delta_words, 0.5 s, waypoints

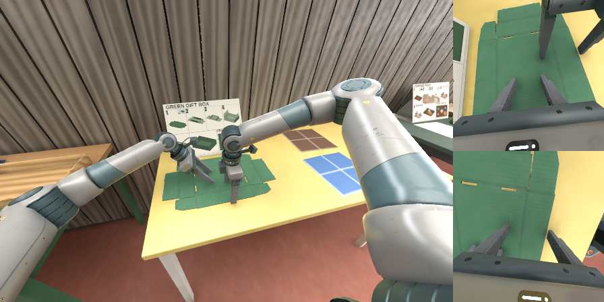R 16 504 429, -1 100 4, 23 5 -97, 99. L -79 501 510, 57 81 14, 23 0 -97, 60. Base. Head -17 35. Camera 520, 0 58 82, 100 0 0

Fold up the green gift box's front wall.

R left 1 down 3 away 7 tipaway 0 L right 1 down 17 near 2 cw 1 tipleft 1 open 1
